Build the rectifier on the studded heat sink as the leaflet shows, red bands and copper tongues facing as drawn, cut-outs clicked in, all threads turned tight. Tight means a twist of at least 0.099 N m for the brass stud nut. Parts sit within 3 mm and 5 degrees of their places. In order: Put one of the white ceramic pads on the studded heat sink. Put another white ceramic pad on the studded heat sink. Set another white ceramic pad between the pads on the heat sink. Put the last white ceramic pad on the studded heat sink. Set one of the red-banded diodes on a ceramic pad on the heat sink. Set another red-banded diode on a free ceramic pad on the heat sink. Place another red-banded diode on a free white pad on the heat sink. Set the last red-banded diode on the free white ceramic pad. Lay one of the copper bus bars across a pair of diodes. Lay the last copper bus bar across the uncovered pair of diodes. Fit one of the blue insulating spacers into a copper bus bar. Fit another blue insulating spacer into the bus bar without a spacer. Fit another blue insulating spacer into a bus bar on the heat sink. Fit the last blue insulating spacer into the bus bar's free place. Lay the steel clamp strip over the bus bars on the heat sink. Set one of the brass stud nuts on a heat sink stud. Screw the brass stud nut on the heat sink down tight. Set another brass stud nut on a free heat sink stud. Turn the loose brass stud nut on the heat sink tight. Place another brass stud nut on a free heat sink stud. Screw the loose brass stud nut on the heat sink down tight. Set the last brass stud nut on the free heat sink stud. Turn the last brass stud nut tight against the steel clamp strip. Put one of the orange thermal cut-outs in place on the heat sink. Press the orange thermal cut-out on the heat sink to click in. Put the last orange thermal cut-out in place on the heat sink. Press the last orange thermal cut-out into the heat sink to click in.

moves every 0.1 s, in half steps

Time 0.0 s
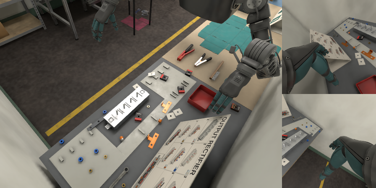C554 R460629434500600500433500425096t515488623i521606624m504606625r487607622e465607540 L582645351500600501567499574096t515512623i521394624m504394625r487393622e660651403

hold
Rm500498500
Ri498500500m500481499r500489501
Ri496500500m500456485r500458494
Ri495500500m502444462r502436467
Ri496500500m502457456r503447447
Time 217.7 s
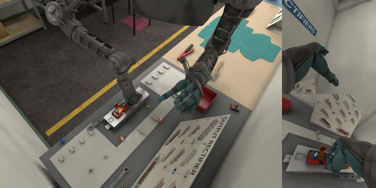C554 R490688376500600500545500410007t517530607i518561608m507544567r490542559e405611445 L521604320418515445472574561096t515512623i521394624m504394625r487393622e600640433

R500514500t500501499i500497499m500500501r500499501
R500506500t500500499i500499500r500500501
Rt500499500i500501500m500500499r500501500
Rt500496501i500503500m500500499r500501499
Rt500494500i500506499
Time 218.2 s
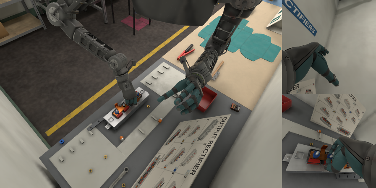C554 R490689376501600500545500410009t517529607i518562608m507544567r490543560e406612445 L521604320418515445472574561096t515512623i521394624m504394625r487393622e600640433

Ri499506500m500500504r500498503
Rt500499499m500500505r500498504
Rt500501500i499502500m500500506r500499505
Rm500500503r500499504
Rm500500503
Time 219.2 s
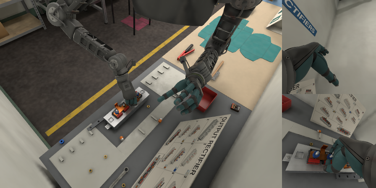C554 R490689376501600500545500410015t517526607i517568608m506543576r490540566e406612445 L521604320418515445472574561096t515512623i521394624m504394625r487393622e600640433

R498464498m500500499
R491442495498506500500e483476497
R479432485500514500500
R445456465500524500500m501500499
R415490446500532500500
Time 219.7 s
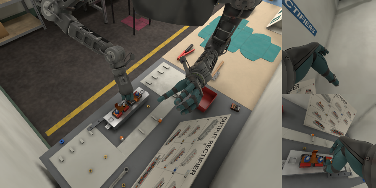C554 R484677372500600500535500406016t517525607i517569608m506543575r490540566e402606445 L521604320418515445472574561096t515512623i521394624m504394625r487393622e600640433

R400514438500538500500
R399524437500540500500
R402528438500544500500
R402528438500546500500
R402528438500546500500e505508483
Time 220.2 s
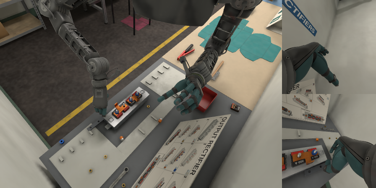C554 R457683356501600500497500400016t517525607i517569608m507543575r490540566e401604445 L521604320418515445472574561096t515512623i521394624m504394625r487393622e600640433

R402528438498546502500
R402526438498546502500
R404528440500544500500
R402528438500542500500
R401526436500542500500
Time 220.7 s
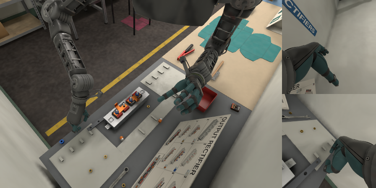C554 R431690339501600501457501410016t517525607i517569608m507543574r490540566e404609438 L521604320418515445472574561096t515512623i521394624m504394625r487393622e600640433

R406526441498538500500
R416524448498530502500e521514456
R432518457500522502500e515508459
R449514466500516500500e513506467
R470512481
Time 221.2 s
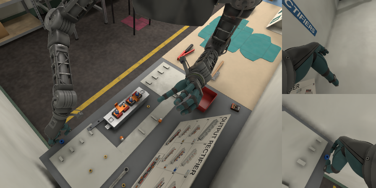C554 R410696326501600500435501424016t517525607i517569608m507543574r490540566e409613428 L521604320418515445472574561096t515512623i521394624m504394625r487393622e600640433

R484510491498504502500
R493512497
R498512498
hold
hold
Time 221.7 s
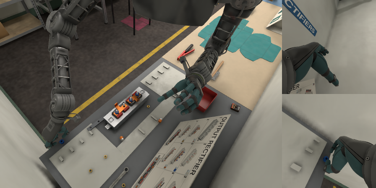C554 R408699324500600500434500425016t517525607i517569608m507543574r490540566e410614426 L521604320418515445472574561096t515512623i521394624m504394625r487393622e600640433

hold
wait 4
R502506502
R504514501
R506522501
R504526499
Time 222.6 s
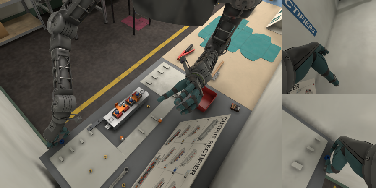C554 R409702325500600500434500425016t517525607i517569608m507543574r490540566e412615426 L521604320418515445472574561096t515512623i521394624m504394625r487393622e600640433

R502522500
R502514500
R500506500
hold
hold
R500500498t500505500i500495500
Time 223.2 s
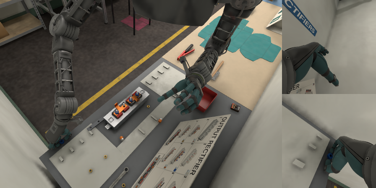C554 R409705324500600500434500425016t517525607i517569608m507543574r490540566e413617425 L521604320418515445472574561096t515512623i521394624m504394625r487393622e600640433

hold
Ri500495500
Ri501495500
Rt500501500i501495500
Rt500497500i501495500
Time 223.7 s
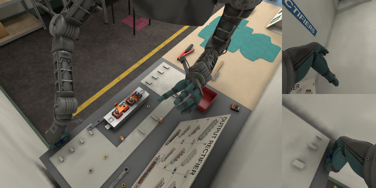C554 R409705324500600500434500425008t517530607i518562608m507543574r490540566e413617425 L521604320418515445472574561096t515512623i521394624m504394625r487393622e600640433

Rt500499499i500499499
Rt500502498i500498498m500500498r500501499
Rt501504498m500500497r500500497
Rt501504499i501497499m500500497
Rm500500497r500500497
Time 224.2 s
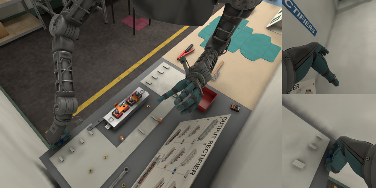C554 R409705324500600500434500425007t518530606i518561608m507543572r490540563e413617425 L521604320418515445472574561096t515512623i521394624m504394625r487393622e600640433

Rt499501500i500497499m500500497r500500497
Rm500500497r500501498
R500496500r500501498
R500486502
R507478507500496500500
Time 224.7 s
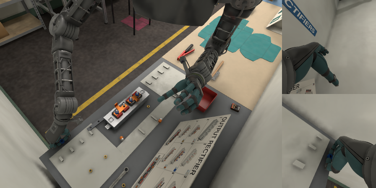C554 R409704324500600500434500425007t517531606i518561608m507543568r490541560e413616425 L521604320418515445472574561096t515512623i521394624m504394625r487393622e600640433

R521476515500490500500
R543474525502484500500
R565472537502476500500
R579470547500468500500
R589466553500462500500e471472542
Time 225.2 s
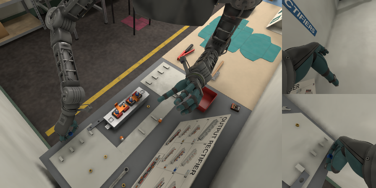C554 R422696332500600500449500414007t517531606i518561608m507543568r490541560e407613434 L521604320418515445473574561096t515512623i521394624m504394625r487393622e600640433

R593464555500456500500t500501499e472468535
R593464553500454500500i501496498m500501499
R593466555502452498500t500502499i501495498m500501498r500501499
R593466555502452498500r500501498
R591464553500452500500t500503498m500500497
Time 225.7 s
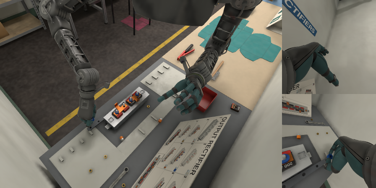C554 R447686347500600500489500401007t517531606i518561608m507544567r490542559e401605442 L521604320418515445473574561096t515512623i521394624m504394625r487393622e600640433

R591464553500452500500t500503498i501494497m500500497r500501498
R593464553502454500500r500501498
R593464553502456500500m500501498
R590468551500460500500e497492494
R582474549500466498500
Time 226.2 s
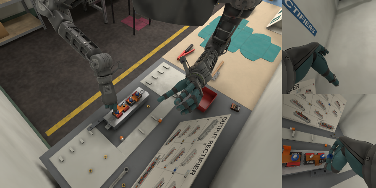C554 R472677362499600500530500405007t518531606i518561608m507545563r490543556e399602443 L521604320418515445472574561096t515512623i521394624m504394625r487393622e600640433

R563492536502474498500t500501499i501496498
R538518522502482500500t500500499m500499502r500499501
R516528509500490500500m500499503r500499502
R505524503500494500500m500499504r500499503
R500518500
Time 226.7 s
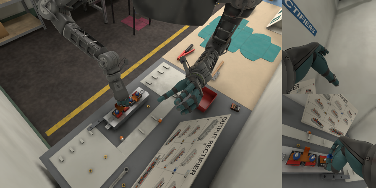C554 R481679367500600500544500410007t518530606i518561608m507544566r490542558e401604442 L521604320418515445473574561096t515512623i521394624m504394625r487393622e600640433

R500512498r500499502
R498510500
hold
hold
hold
hold
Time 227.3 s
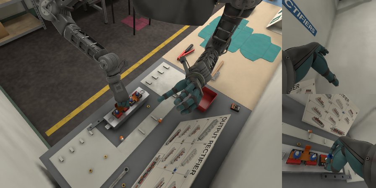C554 R481681367500600500545500411007t518530606i518561608m507544567r490541560e401605442 L521604320418515445472574561096t515512623i521394624m504394625r487393622e600640433

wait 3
R502504500
R502510498
R502512498
R500512500
R500512500
